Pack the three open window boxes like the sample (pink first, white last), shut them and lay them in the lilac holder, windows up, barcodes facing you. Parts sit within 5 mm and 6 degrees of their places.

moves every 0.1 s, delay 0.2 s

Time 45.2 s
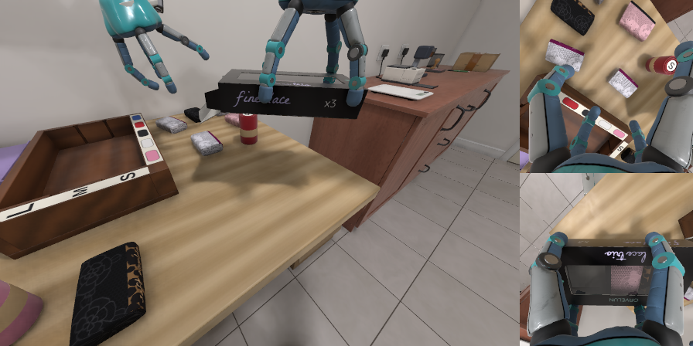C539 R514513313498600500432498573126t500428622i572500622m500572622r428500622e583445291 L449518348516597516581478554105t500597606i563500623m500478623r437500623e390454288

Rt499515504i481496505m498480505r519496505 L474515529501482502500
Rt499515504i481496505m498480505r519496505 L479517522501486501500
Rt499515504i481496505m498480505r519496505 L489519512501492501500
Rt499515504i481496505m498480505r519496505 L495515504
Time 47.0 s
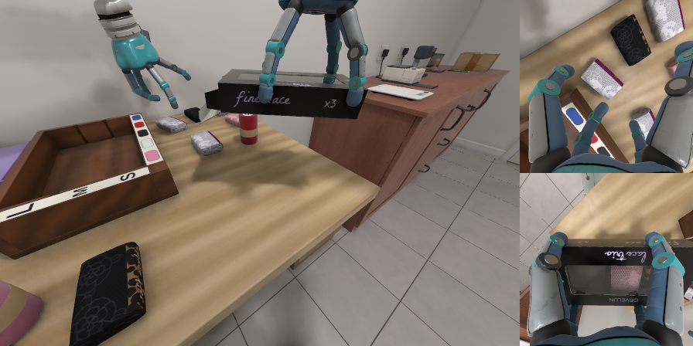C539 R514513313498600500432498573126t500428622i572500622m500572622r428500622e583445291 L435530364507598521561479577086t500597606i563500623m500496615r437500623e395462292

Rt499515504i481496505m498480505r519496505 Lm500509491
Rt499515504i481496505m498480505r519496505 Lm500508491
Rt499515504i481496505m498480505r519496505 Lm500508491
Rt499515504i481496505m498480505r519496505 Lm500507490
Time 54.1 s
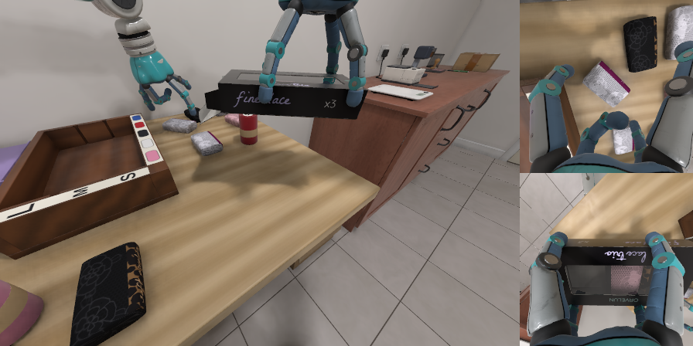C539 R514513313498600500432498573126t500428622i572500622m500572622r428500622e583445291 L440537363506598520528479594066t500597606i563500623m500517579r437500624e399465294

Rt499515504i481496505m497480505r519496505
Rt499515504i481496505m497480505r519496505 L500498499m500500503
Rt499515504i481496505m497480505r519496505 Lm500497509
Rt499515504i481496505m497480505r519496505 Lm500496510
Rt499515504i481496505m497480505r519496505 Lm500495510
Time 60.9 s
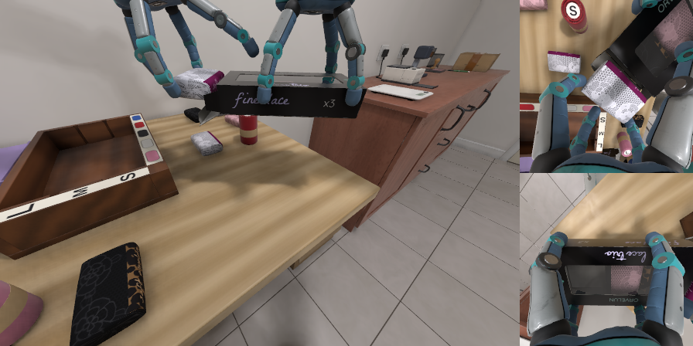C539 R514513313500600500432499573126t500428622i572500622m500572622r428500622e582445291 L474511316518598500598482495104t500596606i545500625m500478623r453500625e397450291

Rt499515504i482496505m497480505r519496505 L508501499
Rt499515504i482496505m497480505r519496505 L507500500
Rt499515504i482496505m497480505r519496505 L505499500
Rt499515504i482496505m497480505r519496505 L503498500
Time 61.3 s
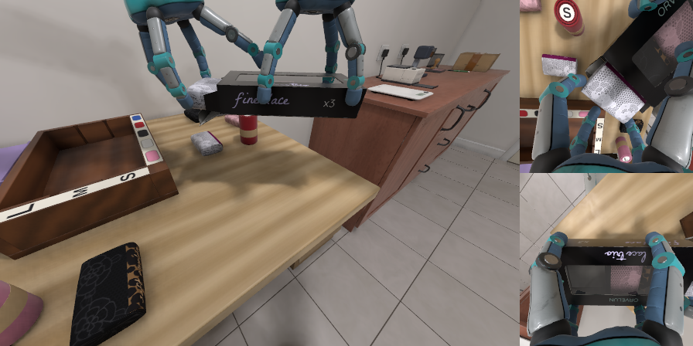C539 R514513313500600500432499573126t500428622i572500622m500572622r428500622e582445291 L477514316519598500598481495104t500596606i545500625m500478623r453500625e399452293

Rt499515504i482496505m497480505r519496505
Rt499515504i482496505m497480505r519496505
Rt499515504i482496505m497480505r519496505 Li498500500r502500500
Rt499515504i482496505m497480505r519496505 Li513500499r488500499
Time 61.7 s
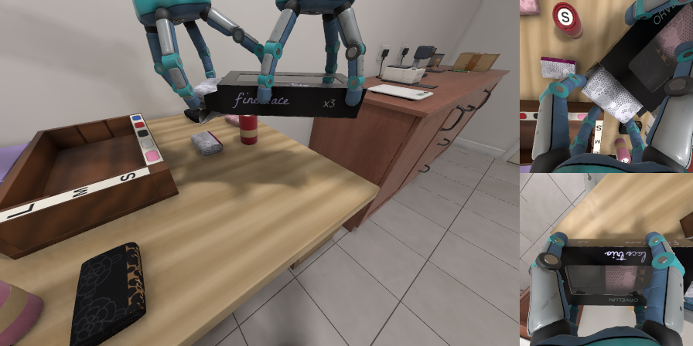C539 R514513313500600500432499573126t500428622i572500622m500572622r428500622e582445291 L478514316519598500598481495104t500596606i545500625m500478623r453500625e401452293

Rt499515504i482496505m497480505r519496505 Lr487500499
Rt499515504i482496505m497480505r519496505 Li513500499r487500499
Rt499515504i482496505m497480505r519496505 Li511500499r490500499
Rt499515504i482496505m497480505r519496505 Lr494500499
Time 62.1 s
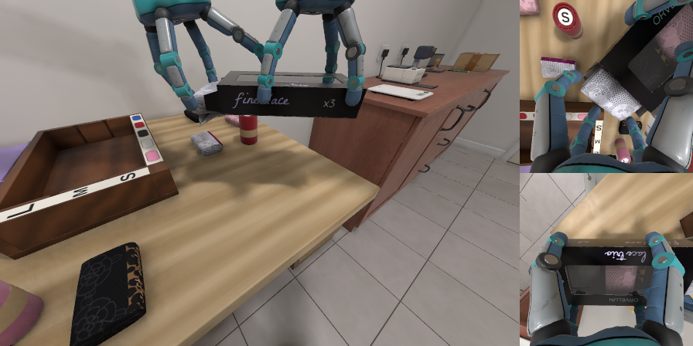C539 R514513313500600500432500573126t500428622i572500622m500572622r428500622e582445291 L478514316519598500598481495104t500596606i555500625m500478623r444500624e401452293

Rt499515504i482496505m497480505r519496505 Li504500499r497500499
Rt499515504i482496505m497480505r519496505
Rt499515504i482496505m497480505r519496505
Rt499515504i482496505m497480505r519496505 L500499499
Rt499515504i482496505m497480505r519496505
Rt499515504i482496505m497480505r519496505
Rt499515504i482496505m497480505r519496505
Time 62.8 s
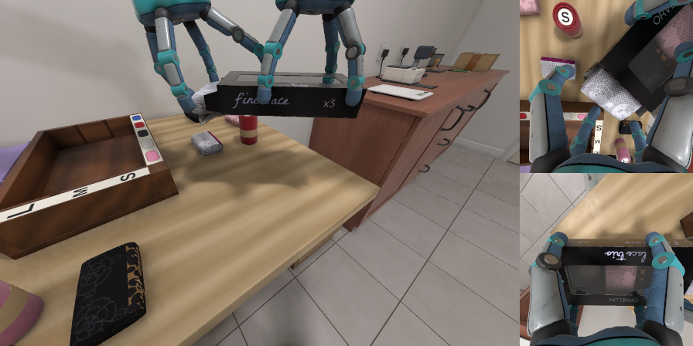C539 R514513313500600500432500573126t500428622i572500622m500572622r428500622e582445291 L478514316519598500598481495104t500596606i563500623m500478623r437500623e400452293

Rt499515504i482496505m497480505r519496505
Rt499515504i482496505m497480505r519496505 L499500498501500499500
Rt499515504i482496505m497480505r519496505 L498502495501500498500
Rt499515504i482496505m497480505r519496505 L500503495501500497500
Rt499515504i482496505m497480505r519496505 L504501498500500496500
Rt499515504i482496505m497480505r519496505 L507498499500500496500e500500500
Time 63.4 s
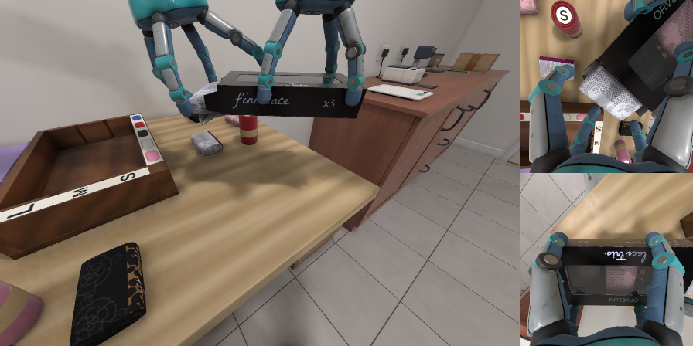C539 R514513313500600500432500573126t500428622i572500622m500572622r428500622e582445291 L478515315521598501598479495104t500596606i563500623m500478623r437500623e399452293

Rt499515504i482496505m497480505r519496505 L507495498500500496500
Rt499515504i482496505m497480505r519496505 L509494498500500495500
Rt499515504i482496505m497480505r519496505 L510494498500500495500
Rt499515504i482496505m497480505r519496505 L511495499500500496500
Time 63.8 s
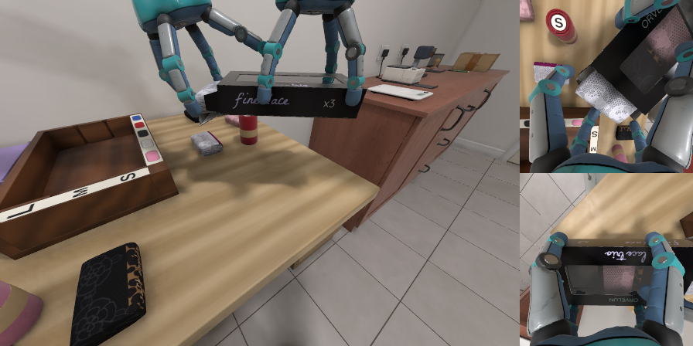C539 R514513313500600500432500573126t500428622i572500622m500572622r428500622e582445291 L481515315527596501596473495105t500596606i563500623m500478623r437500623e399453293

Rt499515504i482496505m497480505r519496505 L512496499500500497500
Rt499515504i482496505m497480505r519496505 L512497498500500498500
Rt499515504i482496505m497480505r519496505 L512498498500500498500
Rt499515504i482496505m497480505r519496505 L511498499500501498500
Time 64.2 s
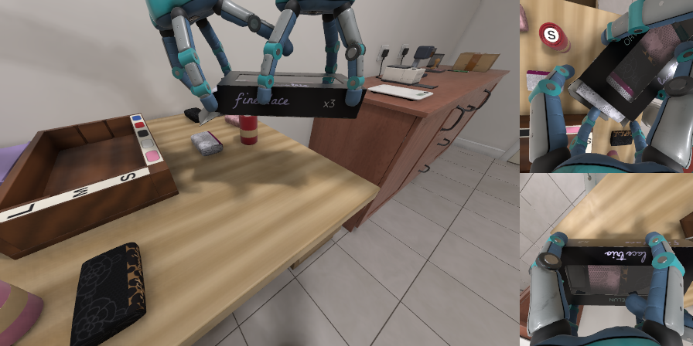C539 R514513313500600500432500573126t500428622i572500622m500572622r428500622e582445291 L486513315532595501595468495105t500596606i563500623m500478623r437500623e400454293

Rt499515504i482496505m497480505r519496505 L510499499
Rt499515504i482496505m497480505r519496505 L508499499
Rt499515504i482496505m497480505r519496505 L506498498
Rt499515504i482496505m497480505r519496505 L504498499
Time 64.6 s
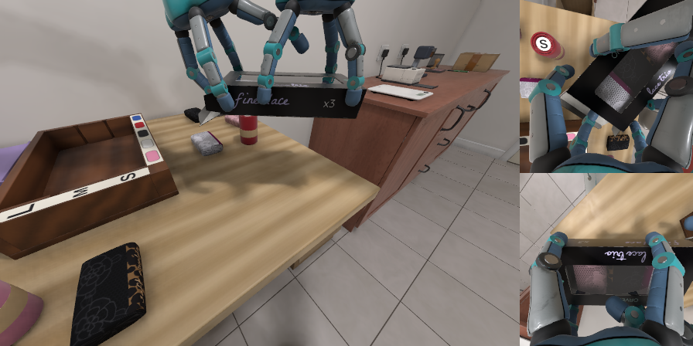C539 R514513313500600500432499573126t500428622i572500622m500572622r428500622e582445291 L490513314534594500594466495105t500596606i563500623m500478623r437500623e403455295

Rt499515504i482496505m497480505r519496505
Rt499515504i482496505m497480505r519496505 L500499499
Rt499515504i482496505m497480505r519496505
Rt499515504i482496505m497480505r518496505
Rt499515504i482496505m497480505r518496505 L494498500500499498500
Rt499515504i482496505m497480505r519496505 L484496501500499495500
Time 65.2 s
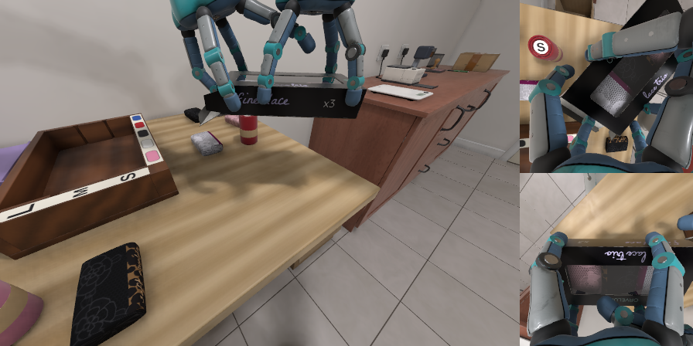C539 R514513313499600500432499573126t500428622i572500622m500572622r428500622e582445291 L492513314534594501594466495105t500596606i563500623m500478623r437500623e405455295

Rt499516504i482496505m497480505r519496505 L475494501500500492500
Rt499515504i482496505m497480505r519496505 L472495502500500491500
Rt499515504i482496505m497479505r519496505 L473501502499500489500
Rt499515504i482496505m497479505r518496505 L476508501499501486500
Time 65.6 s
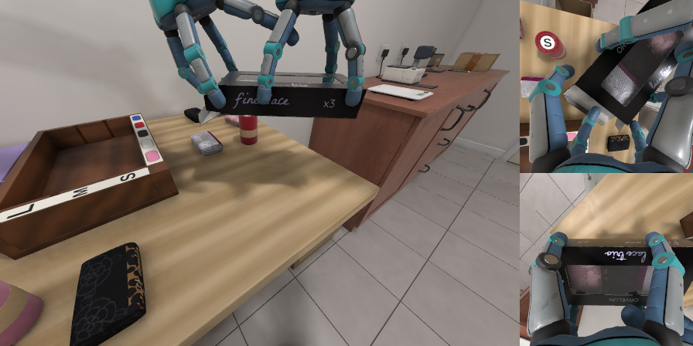C539 R514513313499600500432499573126t500428622i572500622m500572622r428500622e582445291 L486512315540591501591460495105t500596606i563500623m500478623r437500623e396456292

Rt499515504i482496505m497480505r518496505 L482516501499501485500
Rt499515504i482496505m497480505r518496505 L490522500499501484500
Rt499516504i482496505m497480505r519496505 L500521500500500484500e487526489
Rt499516504i482496505m497480505r519496505 L508516500500500485500
